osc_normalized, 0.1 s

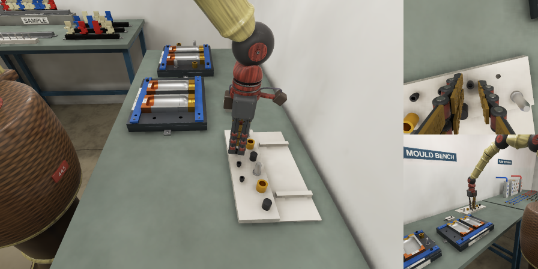R 689 108 54, -1 0 -100, 8 100 0, 24. Camera 629 -334 481, -7 74 -67, 100 9 -1

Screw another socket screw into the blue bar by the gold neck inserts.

[-0.003, 0.000, -0.017, 0.000, 0.000, 0.000, 0.64]
